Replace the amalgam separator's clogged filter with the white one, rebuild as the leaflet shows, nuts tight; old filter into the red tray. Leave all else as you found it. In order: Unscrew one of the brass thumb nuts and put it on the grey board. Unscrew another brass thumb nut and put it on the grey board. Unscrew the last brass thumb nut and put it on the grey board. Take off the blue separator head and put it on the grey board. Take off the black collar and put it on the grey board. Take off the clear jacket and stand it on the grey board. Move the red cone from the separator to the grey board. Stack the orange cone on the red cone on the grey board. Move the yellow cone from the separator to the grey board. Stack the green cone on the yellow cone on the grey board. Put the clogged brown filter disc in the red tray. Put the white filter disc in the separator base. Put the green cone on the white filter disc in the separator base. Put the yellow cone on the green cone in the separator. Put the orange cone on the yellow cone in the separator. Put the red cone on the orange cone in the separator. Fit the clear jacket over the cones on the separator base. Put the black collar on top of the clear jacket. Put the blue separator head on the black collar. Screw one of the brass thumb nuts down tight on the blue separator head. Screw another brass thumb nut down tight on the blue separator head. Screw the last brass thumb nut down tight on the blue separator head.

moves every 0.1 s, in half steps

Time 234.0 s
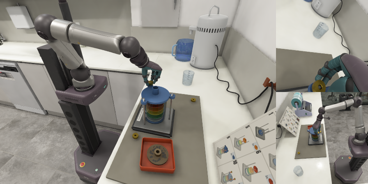C535 R512593402502600502582498557020t514526624i524561625m506562625r490543556l478541551e408524405

hold
hold
hold
R496498499t502511498i498493498m500494498
Rt500504499i499498499m500498499
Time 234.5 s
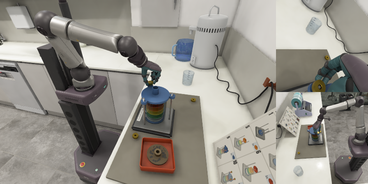C535 R512593402502600501587498550020t515526624i524561625m506562625r490543556l478541551e407523408

R502498504t500499500i500501500m500501500
R508498509t500497500i500503500m500503500
R509498526t500495500i500505500m500505500
R508498539t500493499i500511500m500511500r500500503l500499501e500496508
R517498547t501495499r500499504l501498505
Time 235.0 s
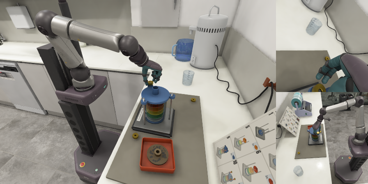C535 R514593405502600501587498550037t513516625i524568625m506568626r490542556l478541551e407522409

R531500541i500505500r500498507l500499504
R544500517t502504500r500499504l500499503
R548500492t500507500r500501503l500500502
R536498465t497509500r500500502
R515500450t492509499r500500502l501500502
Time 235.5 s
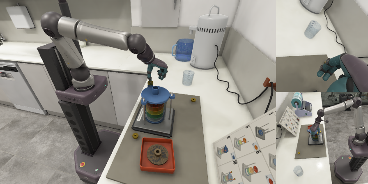C535 R522593409501600502587498550041t525518624i524573625m506574625r490541563l478540557e414524407

R487500446r500500502
R462502458t490497500r500500502l501500502
R448502483t493492501
R447500509t497490502r500499501
R464500532t500491502
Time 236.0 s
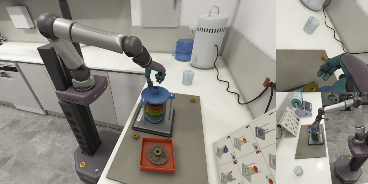C535 R516593401502600501587498550037t508521623i524573625m506574625r490541566l479539559e409524406

R483500546t504493501
R511500548t504497501
R531500538t505500500
R545498516t505504500
R549500490t502508500
